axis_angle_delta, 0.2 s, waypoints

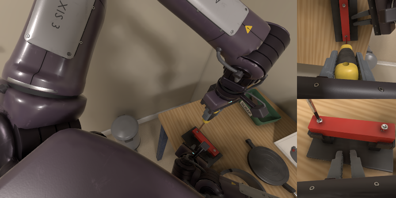R 384 -13 884, 72 -7 -69, -10 -100 0, 13. L 436 15 1086, 0 0 -100, -87 49 0, 33. Base. Camera 112 43 1507, 48 35 -81, 60 -80 0

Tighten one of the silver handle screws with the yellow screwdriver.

right position: 0.0 -0.1 -0.7; rotation: -0.18 0.98 0.12 0.8
left position: 0.3 -0.1 -0.1; rotation: 0.01 0.00 1.00 27.3; gripper: 0.0
base: 0.0 0.0 0.0
